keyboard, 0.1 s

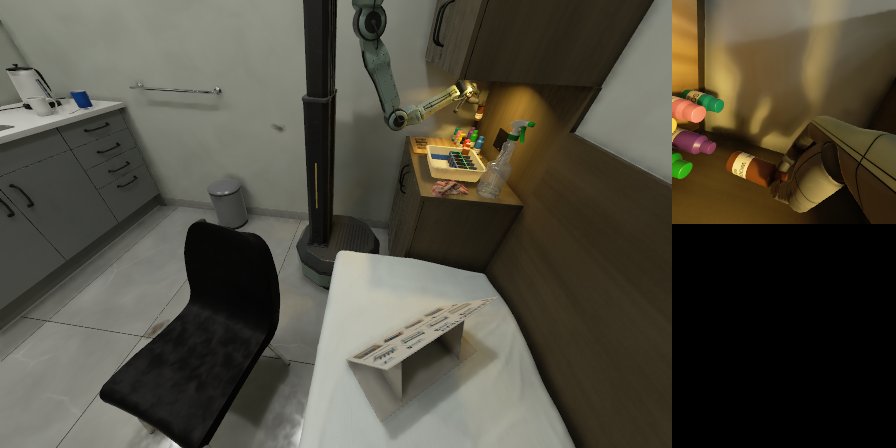R 814 297 1497, 92 37 12, -8 -11 99, 6, tips 19 38 149, 21 73 150, 8 54 76, -14 52 67. Base. Camera 1375, 2 62 78, 100 -3 0

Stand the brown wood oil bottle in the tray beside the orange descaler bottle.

> a6 r5 s19 e5 l1 x6
